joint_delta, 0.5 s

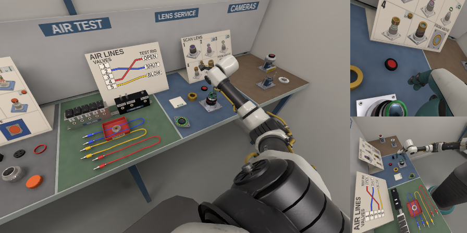R joints 18 57 88 29 -80 47, 463 -619 997, 0 0 -100, 65 -76 0, 96, tips 16 -12 123, 24 106 124, 6 103 125, -10 40 66, -21 39 59. Torso joints 375. Base. Head -36 46. Camera 66 -54 1477, 55 -41 -73, -59 -81 1

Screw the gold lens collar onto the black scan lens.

R612400431420485395478t500515502i500484501m500487500r500500500l500500500 B500500500
